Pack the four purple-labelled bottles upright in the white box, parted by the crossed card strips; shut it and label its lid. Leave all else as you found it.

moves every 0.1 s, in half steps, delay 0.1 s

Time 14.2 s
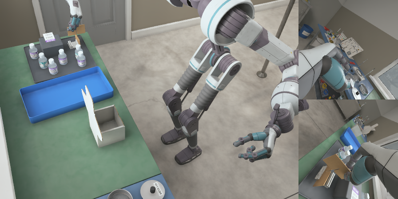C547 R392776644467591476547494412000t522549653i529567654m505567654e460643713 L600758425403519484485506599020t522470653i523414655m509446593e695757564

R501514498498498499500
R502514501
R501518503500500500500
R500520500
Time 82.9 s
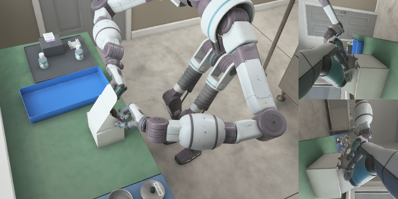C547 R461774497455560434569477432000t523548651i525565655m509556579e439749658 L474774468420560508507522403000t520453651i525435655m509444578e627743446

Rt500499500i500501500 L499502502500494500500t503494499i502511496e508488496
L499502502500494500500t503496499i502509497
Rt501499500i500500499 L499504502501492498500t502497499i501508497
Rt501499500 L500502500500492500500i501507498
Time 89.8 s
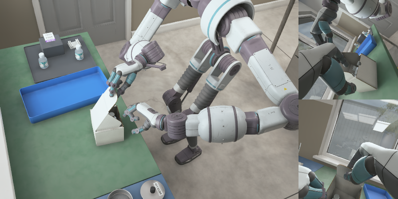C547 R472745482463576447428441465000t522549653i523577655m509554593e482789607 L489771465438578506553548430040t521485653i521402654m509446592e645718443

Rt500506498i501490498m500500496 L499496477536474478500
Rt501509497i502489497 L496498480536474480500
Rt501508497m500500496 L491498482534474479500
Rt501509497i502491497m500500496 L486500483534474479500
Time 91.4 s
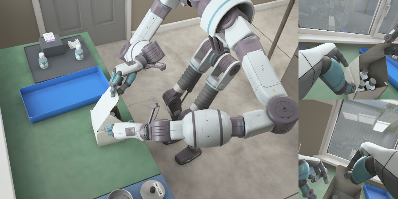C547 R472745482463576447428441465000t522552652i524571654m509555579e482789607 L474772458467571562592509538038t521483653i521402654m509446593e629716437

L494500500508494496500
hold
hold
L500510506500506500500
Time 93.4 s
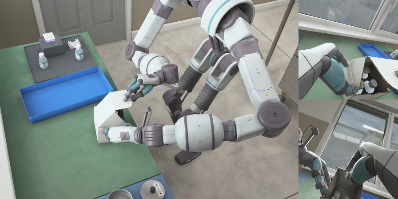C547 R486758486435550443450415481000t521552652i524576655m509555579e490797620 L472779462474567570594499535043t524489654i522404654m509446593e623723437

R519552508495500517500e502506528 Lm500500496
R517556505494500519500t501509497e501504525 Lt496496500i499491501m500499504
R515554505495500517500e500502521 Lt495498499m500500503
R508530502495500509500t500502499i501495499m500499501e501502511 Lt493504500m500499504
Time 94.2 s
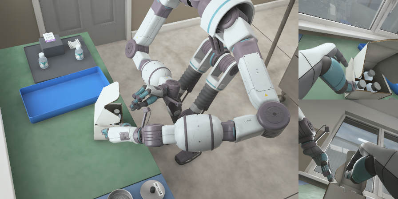C547 R492772488427532439468406488000t522553652i524571655m509554584e490798627 L471780462474567570593499536036t524481653i522402655m509445593e623723437

Ri501494500 Lt492503499
Rt500504498i501495498m500501500
Rt500508498i501492497m500500497 L501506498499500502500t492501500
Rt501508497i501492497m500499496 L501506498
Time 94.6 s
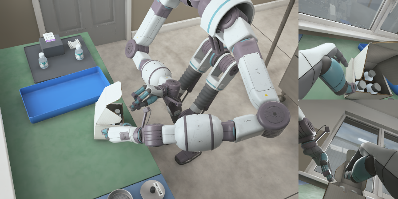C547 R492772489427532439468406488000t521550653i525567656m509554593e490798627 L471779462474567570593499536039t523484653i522402655m509445593e623723437

Rt501504499i501496499m500499496 Lt492500500
Rt500500499i500498499m500500498 L498506499
Rt500492500i499506500m500501501 L496506499t492499500
Rt500483500i498514500m500501504 L494506498
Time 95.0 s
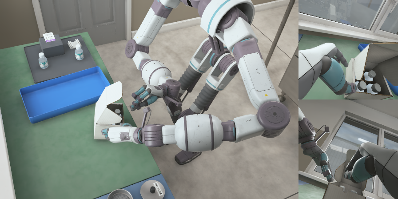C547 R492772489427532439468406488000t521551653i525568655m509554589e490798627 L471779462474567570593499536040t522484653i522402655m509445593e623723437

Rt500483500i498515500 L492506500t491499499
L492506500t491499499
Rt500495500 L492506498
L495502496
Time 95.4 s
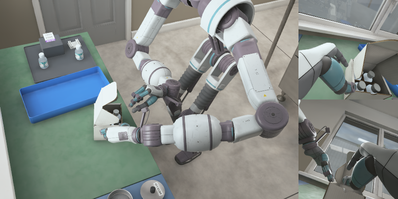C547 R492772489427532439468406488014t521534653i523582655m509555592e490798627 L469779462474567570593499536037t522482653i522402655m509445593e621724437

Ri500501500 L497496495
R496496505510494503500 L498486493
R493488515520488508500 L500476492t502500500
R491482522527484513500 L502472492493508508500t506496500i500504500
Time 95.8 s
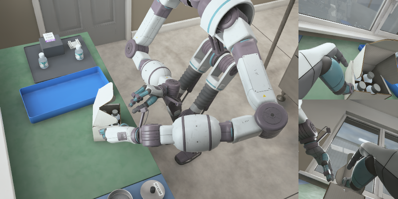C547 R491771489428534439469406485017t521532653i523584655m509555593e489797628 L469778461473567570593500536037t514482653i522402655m509445593e621724437

R492480525532482512500e438466539 L504474493483518516500t506493500i500507500
R491480522532482512500e432460536 L507476492476526524500t504490500i501510500
R492482520532482512500e435458534 L509478490472530529500t502490500i501510500
R492484520532482512500e436456532 L511480491472532529500t501500500i500502500
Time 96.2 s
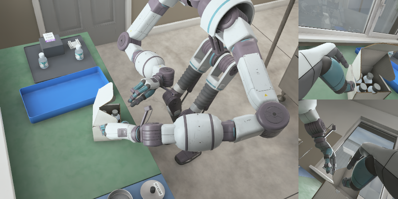C547 R490767494432541439481410461017t521532653i523584655m509555593e476791637 L470772459474571565596514524027t520475653i522409655m509445593e622724437

R491482522529482513500e435450528 L510478495472532529500t501497499i501505499m500500497
R489482522530482511500e434444524 L511480497472534529500t500501500i500502500m500501500
R488482519532482512500e431438519 L513482500472534529500t500497500i500503500
R485484516532482512500e431432514 L513482500472532529500t500498501m500500501
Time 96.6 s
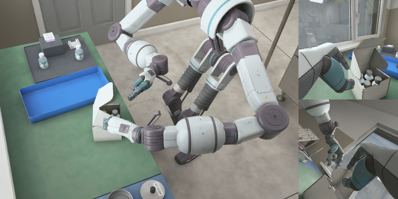C547 R488764498436549441496421439017t521532653i523584655m509555593e462780642 L472768457471578555593537495020t522471652i523415654m509445592e623729439

R483488514532482512500e432426510 L514482502472532529500t500497500e497514503
R481488513532482512500e433420507 L515482505470534528500t500499500i500501500e497512503
R480488511532482512500e434414503 L516482509470534528500t500496499i501505499m500500498e494514505
R477490507532482510500e437410501 L515484511472532529500t500501500i500499500m500500501e494514505
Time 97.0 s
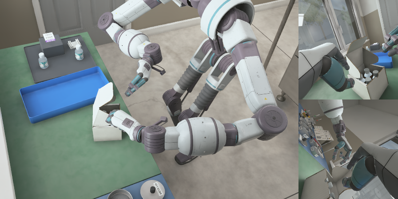C547 R484761502438556445512437423017t521532653i523584655m509555593e448764645 L475764457465582545577552464017t522469653i523416654m509446592e622732440

R473490506532482510500e441404501 L516484509472532529500t500498500i500502500m499500500e495512503
R473492506532482510500e446402498 L515486511472534529500t500495499i500504499m500500496e492512504
R472492504532482512500e451400495 L513488512472534529500m500501496
R472492504532482512500e456398493 L510490514470532528500t500502501i500498501m500500502
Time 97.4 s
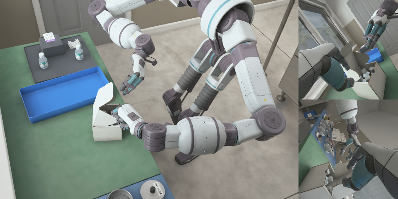C547 R479759504440563451528459413017t521532653i523584655m509555593e435744645 L478760459456582537552556436013t522466652i523419654m508446591e622735441

R472494504532484510500e461398490 L508492515470532528500t499504501i499495501m500500503
R480494504525488508500 L505494518470532528500m500500503
R491496501 L500498521472532529500m500500501
L498502520473532527500
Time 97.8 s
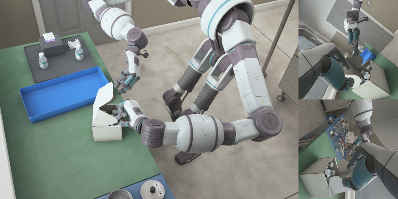C547 R473758505440567457541481411017t521532653i523584655m509555593e428725643 L479758462446578530522548415015t521467653i523417654m509446592e619737441

L497504522471534527500
L495504524470534528500e477510499
L495504524470532528500
L497504516479522521500
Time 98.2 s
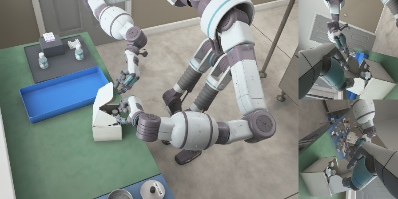C547 R473758505440568458542482411017t521532653i523584655m509555593e427724643 L478758467436572529490529405015t521467653i523417654m509446593e614741442

L498500506491510508500
L499500502
L500500500500500500500
hold
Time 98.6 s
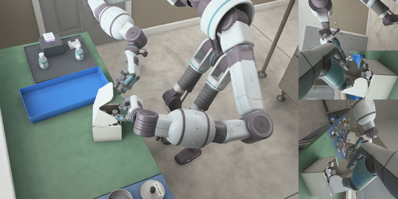C547 R473758505440568458542482411017t521532653i523584655m509555593e427724643 L478758469433568529478519404015t521467653i523417654m509446593e612742442

hold
R502502494497508495500t500504500i500496500 L500500487
R507504485491522487500t500505500i500495500 L500500466
R511506478489532482500i500495500 L500502454
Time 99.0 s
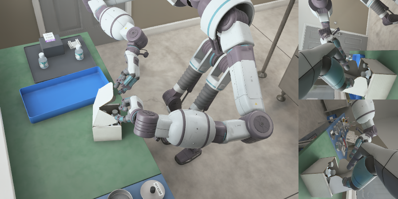C547 R473758504440569460537479409014t521534653i523582655m509555593e428725642 L478758467433568529478518404015t521467653i523417654m509446593e613742442

R513504477488536479500t500504500i500497500e525560447 L501502450
R513502479488536479500t500502499i500497499 L501500450
R510502480489536482500t500506498i501493498m500500498 L500498452
R510506482489536482500t500501500i500499500m499500500 L500500454
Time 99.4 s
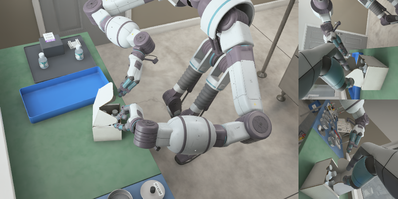C547 R476760500442575469508467406007t522539653i524577654m509555592e433738632 L478758456433568529477519404015t521467653i523417654m509446593e611742441

R508506480487536481500t500502500i500498500 L500500452e487492494
R508506480487536481500t501506499i501494498m500500497 L499500462e491490495
R506508481489536482500t500498501i500502501m500500501
R505510483489536482500t500497501e538544451
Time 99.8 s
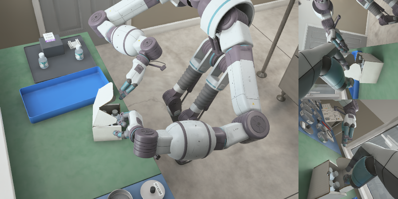C547 R478761496447581477478460411000t522544652i524571653m508555590e441751621 L477758447433568529477519404015t521468653i523417654m509446593e608741441

R505512485489536482500e539542454
R502512486488536484500e541542456
R500514485489536482500e542540461
R498516485489534482500
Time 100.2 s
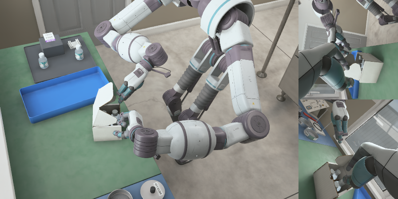C547 R479764493454587483450458424006t522540653i524577655m508554593e449760611 L477758448433568529478519404015t521467653i523417654m509446593e608740441

R496514484487534481500
R498518487487536481500
R497516489489536482500
R495518488489536482500e544528467
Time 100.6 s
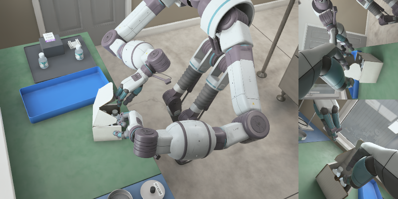C547 R478768490463592486426462444006t522540653i524577655m508554593e459769604 L477758448433568529478518404015t521467653i523417654m509446593e608740441

R496518486489534482500e541524469
R495518488489534482500e544526472
R497516489489534482500e561536473
R498516487489534482500e603564473
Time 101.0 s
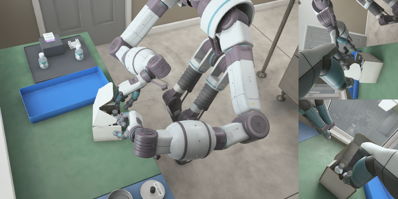C547 R478772488473595486410470469006t522540653i524577655m508554593e469775597 L477758448433568529478519404015t521467653i523417654m509446593e608740441

R495516488488534484500e633576470
R498516493491526487500e610554477
R499508496e552520489
R498502499499504502500
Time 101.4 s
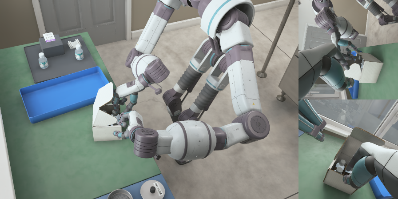C547 R478775485482597484402481491006t522539653i524577655m508554593e492788591 L478758448433568529478519404015t521467653i523417654m509446593e608741441

hold
hold
hold
hold
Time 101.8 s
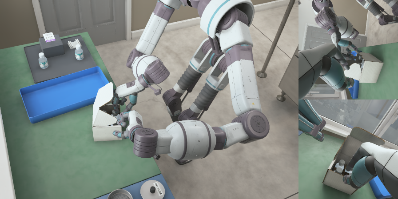C547 R477776486481597484402480492006t522539653i524577655m508554593e494788591 L477758448433568529478519404015t521467653i523417654m509446593e608740441

R501498498
hold
hold
hold
R497512503e491500510
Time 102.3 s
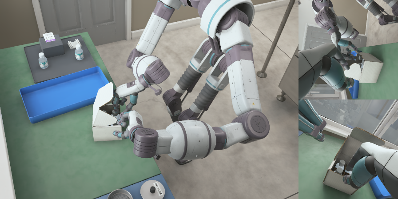C547 R478775485481597484402479492006t522539653i524577655m508554593e494788591 L477758448433568529478519404015t521467653i523417654m509446593e608740441

R494522505e482500517
R494526505e480500519
R494526505e480500519
R497528501e482498517
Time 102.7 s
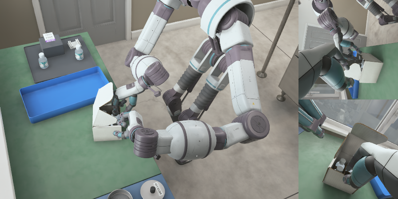C547 R477779486481597484403479492006t522539653i524577655m508554593e491788593 L477758448433568529478519404015t521467653i523417654m509446593e608740441

R500528500t500501501i500497500e485498514
R500524500t500504500i501494500e492502512
R500520500t500505500i501494500e499506510
R500516500t500506500i501493500
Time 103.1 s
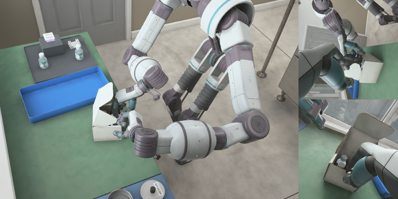C547 R476785486481597484403479492003t522541653i524574656m508554593e488788596 L477758448433568529478519404015t521467653i523417654m509446593e608741441

R500514500i501493500
R500508500t499505500i500494499
Rt500505500i500497499
Rt500501499i500497499
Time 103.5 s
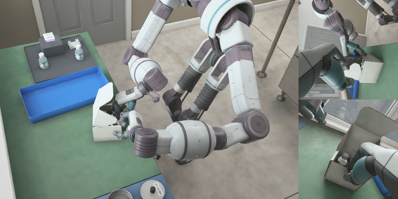C547 R476788486481597484403479492000t522547654i525568656m508554593e489789598 L477758448433568529478519404015t521467653i523417654m509446593e608741441

Rt501507497i502491497m500500498
Rt501512495i502484495m500499496
Rt502516494i503481493
Rm500500496
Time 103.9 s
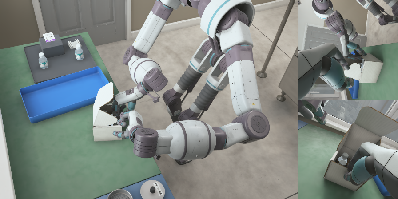C547 R476788486481597484402479492000t522548653i525566655m508554591e489789598 L477758448433568529478519404015t521467653i523417654m509446593e608741441

Ri503483494m501500496
Ri503484494m501500496
Rm500500496
hold
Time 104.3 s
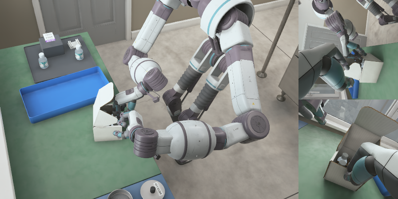C547 R476788486481597484402479492000t522547653i525564655m509554586e489789598 L477758448433568529478519404015t521467653i523417654m509446593e608741441

Ri502488495m500500496
R500502500
R497502501m500501497
hold
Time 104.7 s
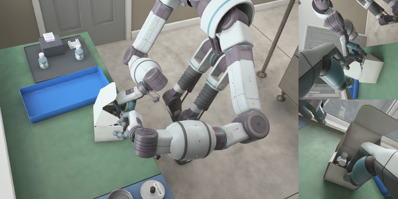C547 R476788486481597484402480492000t522545653i526562654m509554581e489789597 L477758448433568529478519404015t521467653i523417654m509446593e608741441

hold
R500502500t501519494m500501499
hold
R498500499500500500500t502521493i502486494
R496498499501500496500
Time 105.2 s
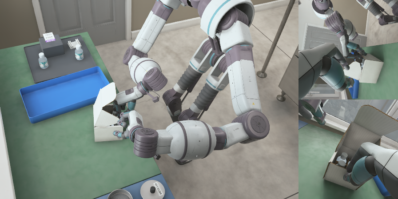C547 R476788486481597484402480492000t522545653i526562654m509556579e489789598 L478758448433568529478519404015t521467653i523417654m509446593e608741441

R492492500500498494500e490494497
R490486499500498492500e481486494
R488482498502500488500e482484490 L500500500
R486482498502500486500i502482493
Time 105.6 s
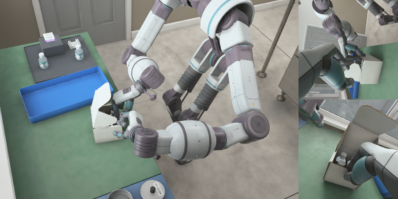C547 R475786486487598485401486491000t522548653i526565655m509556579e487788597 L477758448433568529478519404015t521467653i523417654m509446593e608741441

R484480497502500486500
R484480497502500486500
R485480495502500486500e514498481
R482482497502500486500e541512475
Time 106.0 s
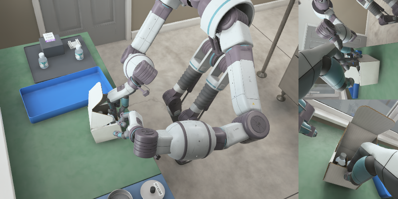C547 R472782486498599487400497491000t521548653i525565655m509556579e486785594 L477758448433568529478519404015t521467653i523417654m509446593e608740441

R482484497504500489500e559518470
R484486497504500489500e563514467
R486488498501500490500e558508468
R486490498500500492500e551506470
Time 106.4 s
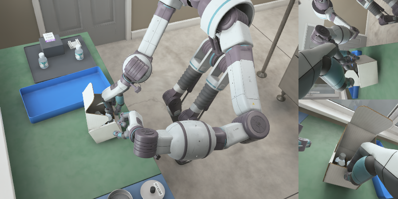C547 R468779485509599489401508491000t521548653i525565655m509556579e497788587 L478758448433568529478519404015t521467653i523417654m509446593e608741441

R486490498502500492500e545502470
R488490498502500492500e538498472
R490492499502500494500e532496477
R490494499501500496500e527496479
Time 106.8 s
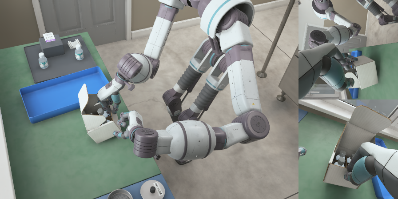C547 R466777485516598490401515491000t521548653i525565655m509556579e507788581 L477758448433568529478519404015t521467653i523417654m509446593e608741441

R492496498501500498500e519496485
R498498499
R500498500t504519493
hold
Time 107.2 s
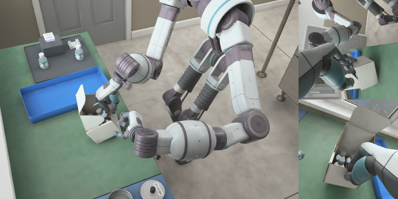C547 R465776484518598491402517491000t521548653i525565655m509556579e511788577 L477758448433568529478519404015t521467653i523417654m509446593e608740441

hold
R504502501497500501500e493504508
R508504502496498505500e486508519
R513508504498498508500e483512526
R517512505497496510500e484514531
